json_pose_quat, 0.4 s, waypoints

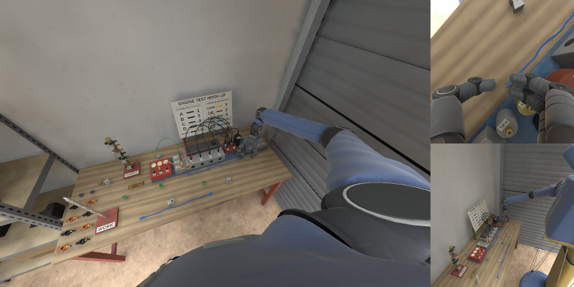R 693 -486 87, -15 21 -97, 78 63 1, 22, tips 0 -23 159, 15 22 160, -15 22 160. Base. Camera 131 -35 1012, 62 -21 -75, -33 -94 0
{"arm": {"position": [0.693, -0.486, 0.087], "rotation": [0.112, -0.427, -0.895, -0.062], "gripper": 0.022, "thumb": [0.000, -0.023, 0.159], "index": [0.015, 0.022, 0.160], "middle": [-0.015, 0.022, 0.160]}, "base": [0.000, 0.000, 0.000]}

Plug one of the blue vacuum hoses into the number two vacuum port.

{"arm": {"position": [0.724, -0.501, 0.067], "rotation": [0.006, -0.214, -0.977, -0.003], "gripper": 0.023, "index": [0.015, 0.022, 0.161], "middle": [-0.015, 0.021, 0.160]}}
